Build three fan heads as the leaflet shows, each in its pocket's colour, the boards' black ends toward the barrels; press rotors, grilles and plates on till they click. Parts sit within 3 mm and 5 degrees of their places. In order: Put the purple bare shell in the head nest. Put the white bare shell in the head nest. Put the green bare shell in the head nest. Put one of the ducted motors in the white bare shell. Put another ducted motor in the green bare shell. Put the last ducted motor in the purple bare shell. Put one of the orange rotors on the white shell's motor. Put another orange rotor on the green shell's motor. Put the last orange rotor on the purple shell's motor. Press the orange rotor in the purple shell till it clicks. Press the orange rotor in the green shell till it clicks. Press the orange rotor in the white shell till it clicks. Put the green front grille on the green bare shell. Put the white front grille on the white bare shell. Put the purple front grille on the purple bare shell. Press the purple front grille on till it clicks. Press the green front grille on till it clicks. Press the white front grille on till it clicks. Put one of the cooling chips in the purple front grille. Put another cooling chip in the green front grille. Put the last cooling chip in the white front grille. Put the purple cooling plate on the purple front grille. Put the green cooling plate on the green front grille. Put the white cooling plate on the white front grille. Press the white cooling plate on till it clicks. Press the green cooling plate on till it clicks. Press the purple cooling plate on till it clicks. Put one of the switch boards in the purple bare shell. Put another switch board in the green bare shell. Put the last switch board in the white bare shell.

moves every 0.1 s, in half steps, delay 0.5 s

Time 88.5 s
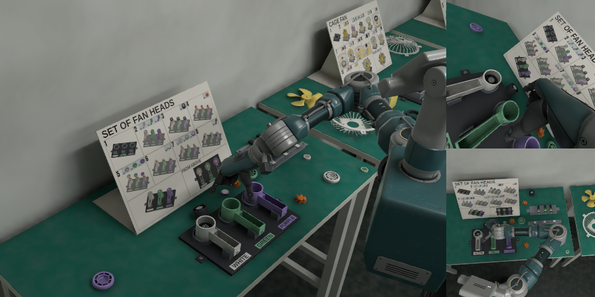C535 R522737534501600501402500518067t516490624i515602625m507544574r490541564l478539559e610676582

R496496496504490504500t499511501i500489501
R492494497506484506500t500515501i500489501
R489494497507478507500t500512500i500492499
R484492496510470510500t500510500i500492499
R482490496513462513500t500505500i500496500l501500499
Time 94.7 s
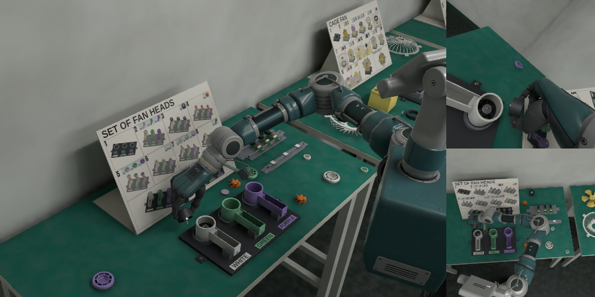C535 R490744518486599493424484436024t515519624i515572625m507545563r490541557l478542552e584675575

R496514428452508460500e466558457
R502520431458506463500
R507526442468504470500
R510532456476502479500
R509532477486502489500
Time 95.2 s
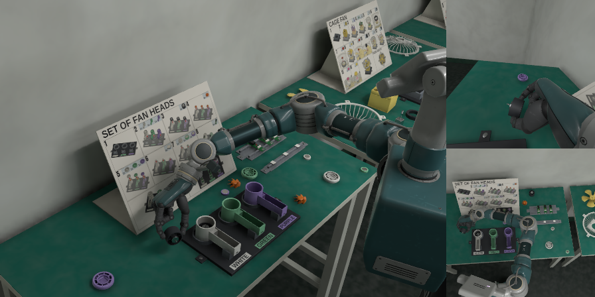C535 R484744498515585449412489455024t515519624i515572625m507545562r490542556l478542551e572687566

R504526490
R501514499
hold
hold
hold
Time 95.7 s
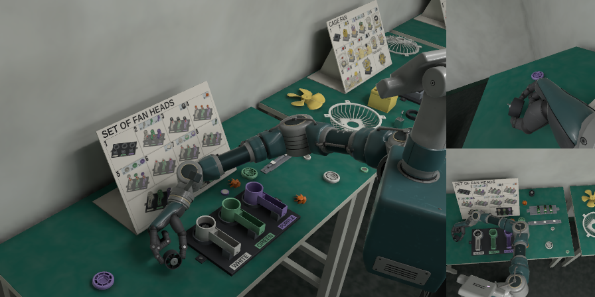C535 R486750483532559426408500460024t515519624i515572625m507545562r490542556l478542551e566700557

R501504499
R503510497503500500500t501508499i501492499r500501500
R503510497
R500506497
R500502500i501493499m500500501
R499500501
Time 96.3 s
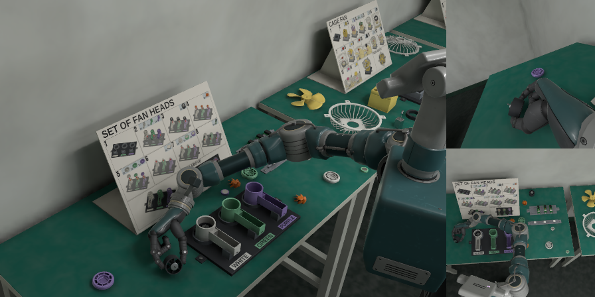C535 R486753483532558425408500461024t515519624i515572625m507545562r490542556l478542551e566703555

R499500504t500507499
R499500504
R499500504
R499500504
R499502504
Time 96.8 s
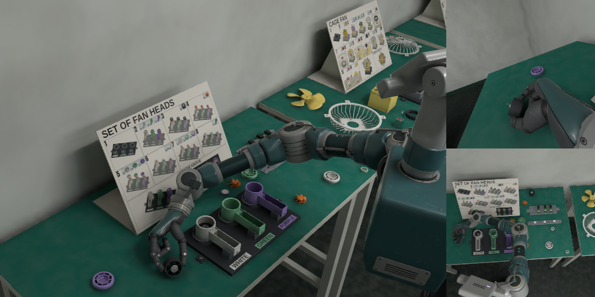C535 R486755483532559426408501461025t515519624i515573625m507545563r490543556l478542551e566704555

R499502504
R499502504m500500501r500500501l501499501
R499504504
R499504504
R500504503
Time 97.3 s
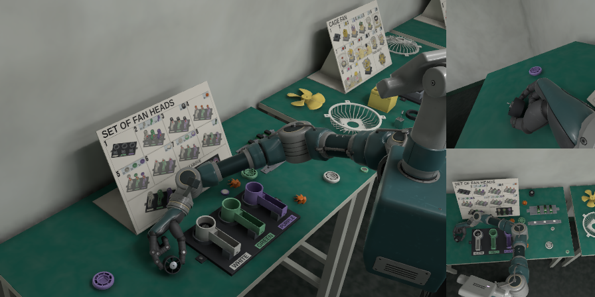C535 R485755484532559426408501461025t515519624i515573625m507545563r490543556l478542551e566704554

hold
hold
hold
hold
Rt500505499i500495499
